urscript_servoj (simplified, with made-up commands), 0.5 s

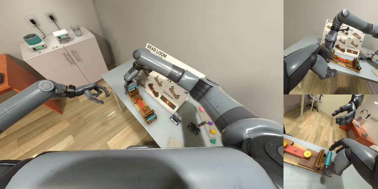R joints 58 23 -52 78 92 -80 -55, 533 55 91, -8 -4 -100, -37 93 -1, 45, tips 17 5 124, 27 89 125, 6 45 63, -14 43 57. L joints -19 77 5 129 121 -46 3, 399 201 162, -32 -69 -64, -91 42 0, 34, tips 17 -21 123, 26 -72 124, 6 -72 124, -13 -41 67. Torso joints 687. Base. Camera 121 -1 609, 55 -1 -83, -2 -100 0
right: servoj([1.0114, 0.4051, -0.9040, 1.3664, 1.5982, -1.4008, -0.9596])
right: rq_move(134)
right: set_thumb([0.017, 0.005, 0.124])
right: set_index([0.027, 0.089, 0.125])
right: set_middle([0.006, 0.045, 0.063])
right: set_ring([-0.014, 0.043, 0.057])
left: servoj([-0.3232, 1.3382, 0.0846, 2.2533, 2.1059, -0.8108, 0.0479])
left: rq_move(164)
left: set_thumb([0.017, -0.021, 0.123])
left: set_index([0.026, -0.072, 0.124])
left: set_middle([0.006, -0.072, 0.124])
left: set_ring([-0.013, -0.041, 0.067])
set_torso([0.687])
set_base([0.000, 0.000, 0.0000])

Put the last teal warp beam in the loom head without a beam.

right: servoj([0.9989, 0.3909, -0.9144, 1.3445, 1.5822, -1.3819, -0.9800])
right: rq_move(174)
right: set_thumb([0.019, 0.026, 0.123])
right: set_index([0.026, 0.068, 0.124])
right: set_ring([-0.013, 0.043, 0.057])
left: rq_move(165)
left: set_ring([-0.013, -0.041, 0.066])
set_base([0.000, 0.000, -0.0001])
